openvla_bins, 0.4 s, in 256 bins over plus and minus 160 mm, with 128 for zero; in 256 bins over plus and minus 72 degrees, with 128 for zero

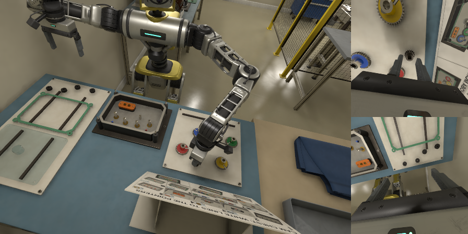R -448 -280 725, -15 61 78, -96 -27 2, 110. L 87 169 709, -11 62 77, -51 64 -58, 34. Base. Camera 692, 11 -62 -77

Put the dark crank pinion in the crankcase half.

128 128 128 128 128 128 255 127 138 139 127 134 135 80 128 128 128
